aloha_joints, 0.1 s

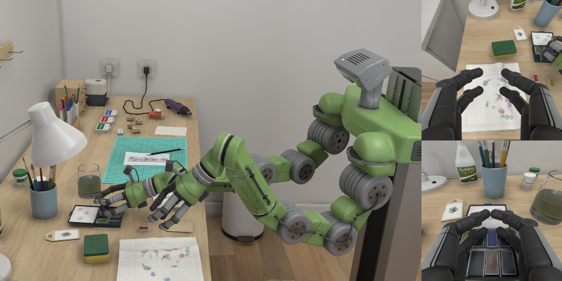R joints -28 56 28 19 -26 -53 145, 857 93 42, 93 -1 -38, -1 -100 0, 0, tips 18 -10 144, 18 6 143, -18 15 146, -18 -15 146. L joints 19 31 70 47 143 134 -150, 670 339 150, 67 0 -74, 0 -100 0, 30, tips 18 23 146, 18 -23 146, -18 -23 146, -18 23 146. Torso joints 346. Camera 630 1473 811, -7 -93 -37, -100 5 5
[0.325, 0.536, 1.215, 0.815, 2.496, 2.346, -2.625, 0.24, 0.018, 0.023, 0.146, 0.018, -0.023, 0.146, -0.018, -0.023, 0.146, -0.018, 0.023, 0.146, -0.494, 0.969, 0.497, 0.335, -0.445, -0.918, 2.539, 0.00, 0.018, -0.010, 0.144, 0.018, 0.006, 0.143, -0.018, 0.015, 0.146, -0.018, -0.015, 0.146, 0.346]

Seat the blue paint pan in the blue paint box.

[0.325, 0.537, 1.214, 0.814, 2.496, 2.346, -2.625, 0.24, 0.018, 0.023, 0.147, 0.018, -0.023, 0.146, -0.018, -0.023, 0.146, -0.018, 0.023, 0.146, -0.494, 0.967, 0.498, 0.335, -0.445, -0.917, 2.538, 0.00, 0.018, -0.010, 0.144, 0.018, 0.006, 0.143, -0.018, 0.005, 0.142, -0.018, -0.005, 0.142, 0.346]
